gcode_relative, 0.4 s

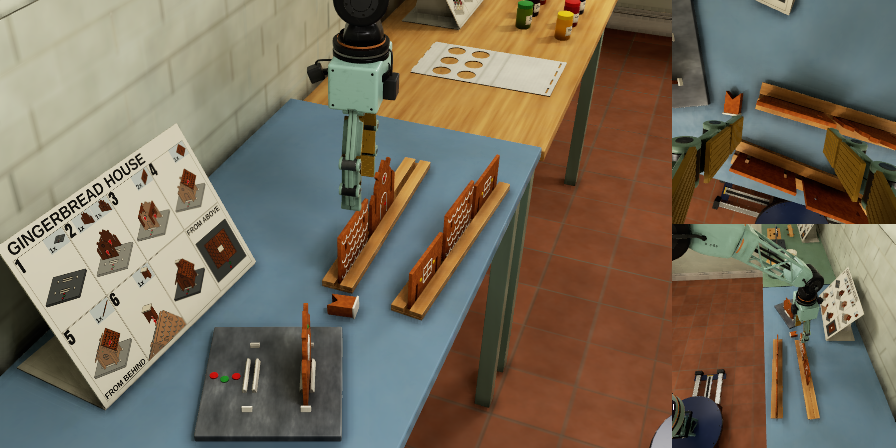R 843 314 201, 0 2 -100, 17 -98 -2, 102. Base. Camera 367 1457 993, 34 -74 -58, -91 -41 -1

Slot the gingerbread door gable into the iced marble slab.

G91 G1 X13.7 Y-113.1 Z-7.8 A-0.1 B-0.1 C-7.4 S102.3
